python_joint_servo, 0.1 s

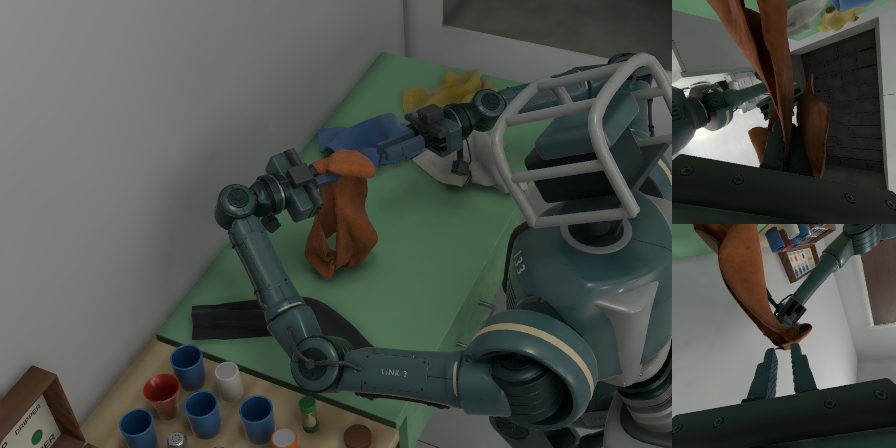R joints 67 80 -63 132 152 -7 131, 431 -132 1016, 53 85 5, -84 51 22, 18. L joints 75 11 -48 60 136 -87 87, 482 -59 1019, -49 -86 -11, 74 -49 46, 4. Torso joints 220. Base. Camera -221 1115 2174, 38 -62 -68, -89 -46 -8
right.servo_j([1.177, 1.388, -1.103, 2.308, 2.657, -0.126, 2.282])
right.gripper.move(0.018)
left.servo_j([1.314, 0.187, -0.834, 1.053, 2.381, -1.514, 1.521])
left.gripper.move(0.004)
torso.move(0.220)
base.move(0.000, 0.000, 0.000)

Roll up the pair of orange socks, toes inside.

right.servo_j([1.174, 1.388, -1.102, 2.308, 2.658, -0.127, 2.281])
left.servo_j([1.330, 0.185, -0.834, 1.046, 2.388, -1.511, 1.417])
left.gripper.move(0.000)
